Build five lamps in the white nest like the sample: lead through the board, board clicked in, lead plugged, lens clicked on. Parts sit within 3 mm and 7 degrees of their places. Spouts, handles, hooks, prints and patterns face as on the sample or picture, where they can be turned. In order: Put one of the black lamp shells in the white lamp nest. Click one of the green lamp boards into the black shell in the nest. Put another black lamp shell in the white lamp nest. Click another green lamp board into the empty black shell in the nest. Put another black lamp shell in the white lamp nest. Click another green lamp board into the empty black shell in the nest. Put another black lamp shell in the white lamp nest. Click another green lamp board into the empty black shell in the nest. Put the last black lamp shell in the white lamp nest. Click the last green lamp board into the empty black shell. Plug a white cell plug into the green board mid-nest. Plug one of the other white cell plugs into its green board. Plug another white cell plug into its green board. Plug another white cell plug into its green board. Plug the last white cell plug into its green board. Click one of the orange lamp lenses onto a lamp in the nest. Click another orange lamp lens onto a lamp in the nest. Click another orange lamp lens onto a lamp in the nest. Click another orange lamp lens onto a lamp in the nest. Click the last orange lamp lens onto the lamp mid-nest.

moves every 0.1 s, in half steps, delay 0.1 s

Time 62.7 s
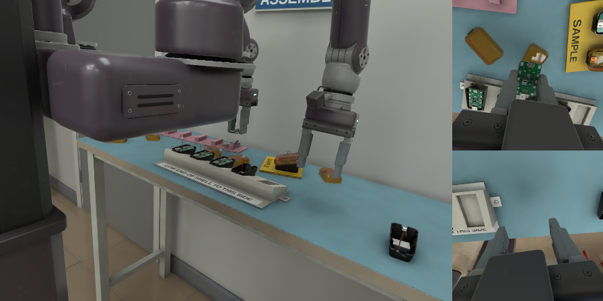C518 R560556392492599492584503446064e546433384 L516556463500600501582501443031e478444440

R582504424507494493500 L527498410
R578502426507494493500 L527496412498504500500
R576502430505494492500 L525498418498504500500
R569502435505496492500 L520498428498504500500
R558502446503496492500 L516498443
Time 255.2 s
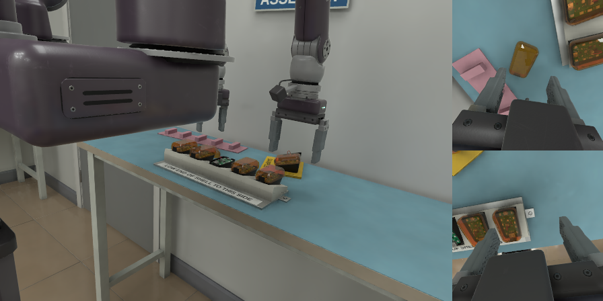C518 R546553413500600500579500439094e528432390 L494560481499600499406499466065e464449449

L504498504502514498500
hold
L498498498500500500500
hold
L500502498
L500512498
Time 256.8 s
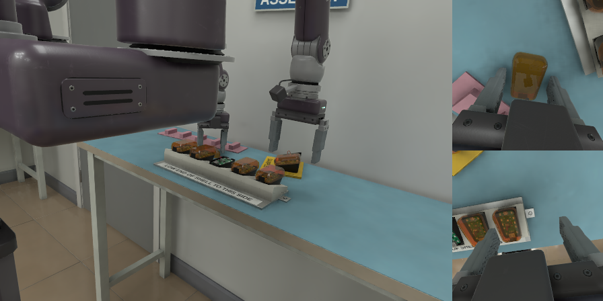C518 R546553413500600500579500439094e528432390 L496578483500600500402500479065e467465452

L498498498500500500478
hold
hold
hold
hold
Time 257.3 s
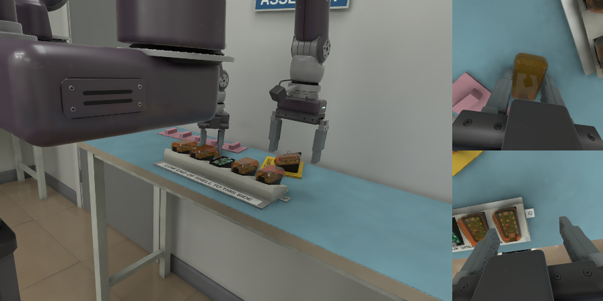C518 R546553413500600500579500439094e528432390 L496578483500600500402500479045e467465452

L498498498500500500496
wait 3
L500484500
L500464500
L498436498
L499418494500494500500
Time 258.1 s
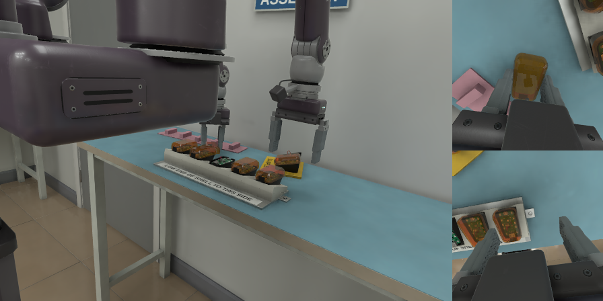C518 R546553413500600500579500439094e528432390 L496574483500600500402500479044e467462452

L504424484500476500500
L509444473498456500500
L512468465498446500500
L514482463498440500500
L514492463498440500500
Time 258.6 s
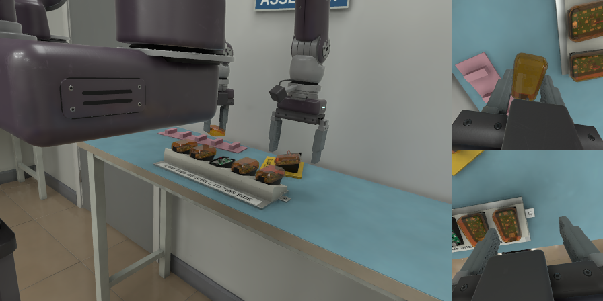C518 R546553413500600500579500439094e528432390 L499559476500600500417500444044e466447446

L512496463498440500500
L512498463500440500500
L512498463500440500500
L512500463500440500500
L512498463498440498500
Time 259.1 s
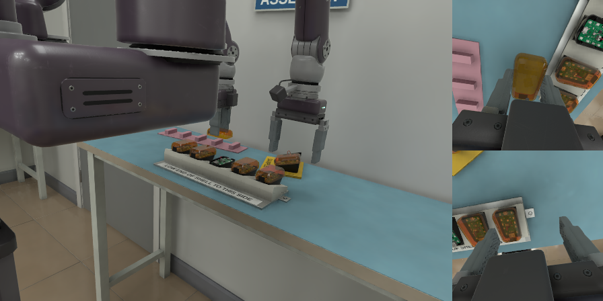C518 R546553413500600500579500439094e528432390 L502559468500600500454500411044e468446442

L512498463498440498500
L512498463498440500500
L514498463500440500500
L512498465500440500500
L512500463498440500500
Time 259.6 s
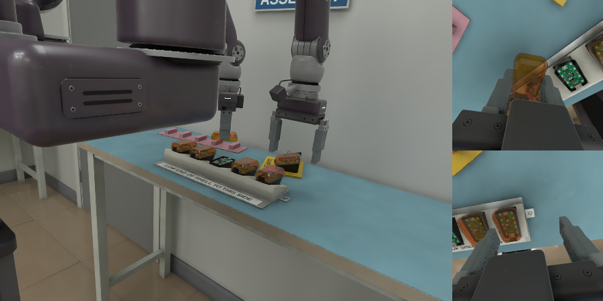C518 R546553413500600500579500439094e528432390 L506558458500600500508500400044e471444436

L512500463498440500500
L512498465500440498500
L512498463500440498500
L512498465498442500500
L510498467498446500500
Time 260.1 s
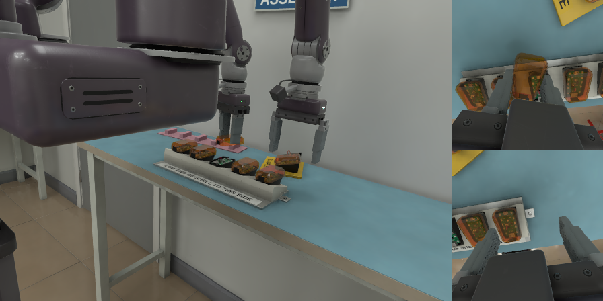C518 R546553413500600500579500439094e528432390 L509559449500600501559500420044e474444430

L506498477498460498500
L504500484500472498500
L501500492500486500500
hold
hold
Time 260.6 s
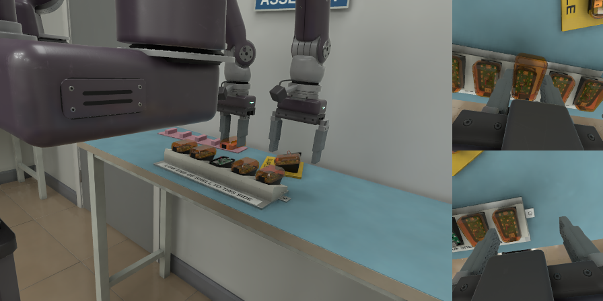C518 R546553413500600500579500439094e528432390 L511559444500600500579500439044e475443427

hold
L487500487
L477506471500498500500
L468514462
L466520462500498500500
Re500502498 L478524476500498500500e510508497
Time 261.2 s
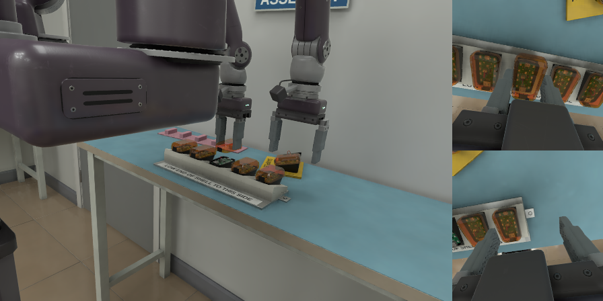C518 R546553413500600500579500439094e528432390 L507561440500600500580500440044e475443425

L489528489
L496524498
L498518500
hold
hold
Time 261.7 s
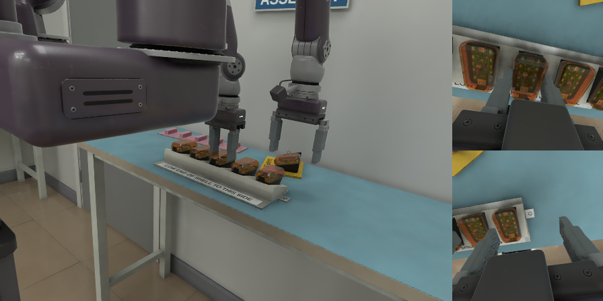C518 R546553413500600500579500439094e528432390 L505567436500600500580500440046e477446425

L498500500500500500504
hold
hold
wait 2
L498500500500500500511
hold
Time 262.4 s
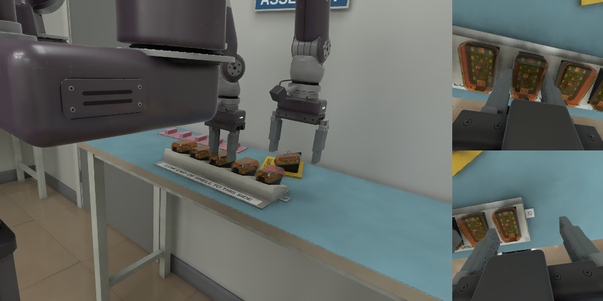C518 R546553413500600500579500439094e528432390 L504567437500600500580500440046e478446425

hold
hold
L498490500
L498480500500502498500
L498474500
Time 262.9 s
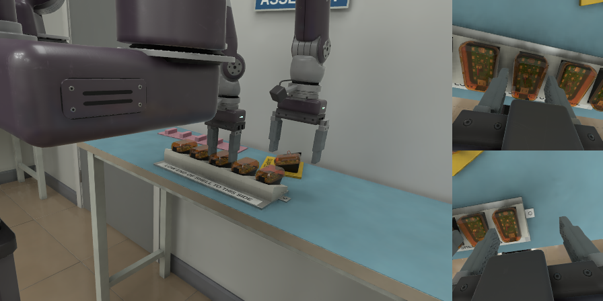C518 R546553413500600500579500439094e528432390 L505566437500600500580500440057e477445425

L498476500500502500500
L500484500
L500492500500502500500
hold
hold
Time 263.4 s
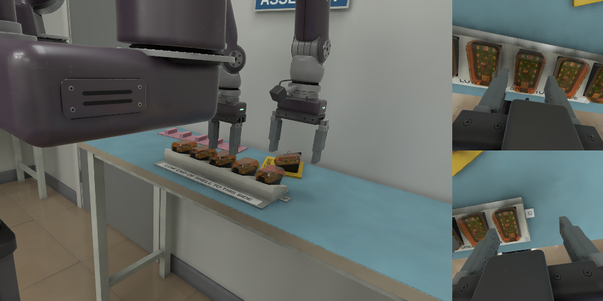C518 R546553413500600500579500439094e528432390 L505562437500600500579500439057e476442424

L496500498500500500460
L496500498500500500460
L498498500500500500464
hold
hold
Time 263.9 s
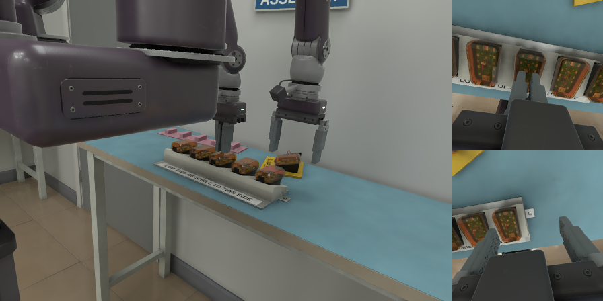C518 R546553413500600500579500439094e528432390 L505562437500600500579500439009e476442424

hold
L498504498
L498514498
L498522500
L498522500
L496526500
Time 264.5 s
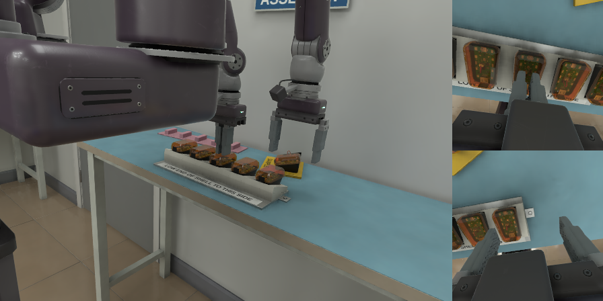C518 R546553413500600500579500439094e528432390 L505564437500600500579500439009e477444424

hold
hold
L496512500
L496498500
L494474499
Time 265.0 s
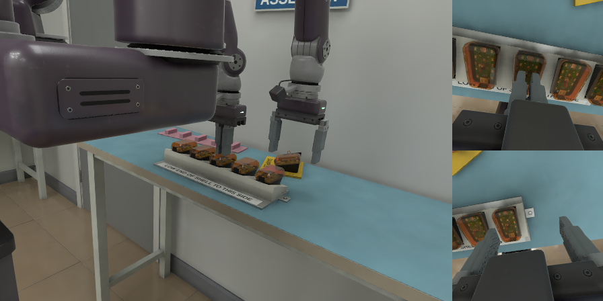C518 R546553413500600500579500439094e528433390 L505564437500600500579500439009e477444425

L490448499500500498540
L474428495500500498540
L459424492500500500540
L456436493500500502540
L462452496500500502540
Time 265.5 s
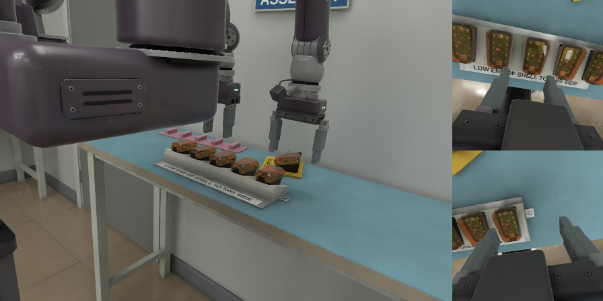C518 R546553413500600500579500439094e528432390 L498548436501600500579500439084e467429422

L472468497
L482480498
L490490499
hold
L498498498
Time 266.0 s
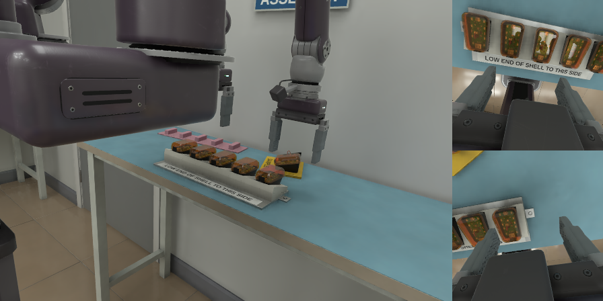C518 R546553413500600500579500439094e528432390 L494543436500600500579500439094e463425421

hold
hold
hold
hold
hold
hold
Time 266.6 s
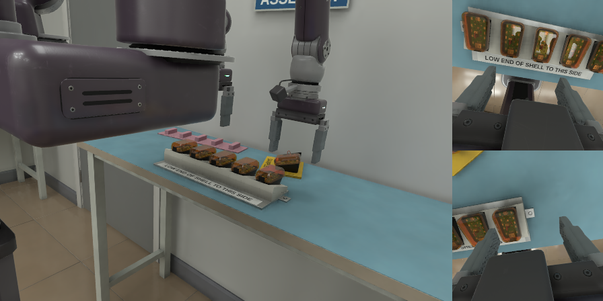C518 R546553413500600500579500439094e528432390 L494543435500600500579500439094e463425421

hold
hold
hold
hold
hold
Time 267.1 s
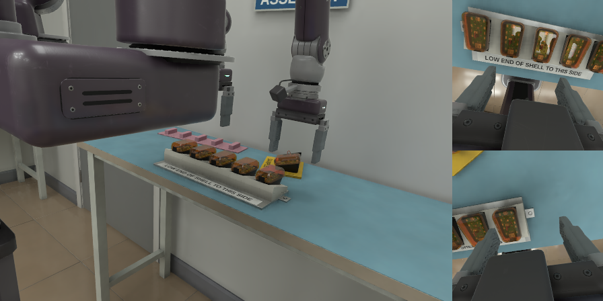C518 R546553413500600500579500439094e528432390 L494543435500600500579500439094e463425421

done
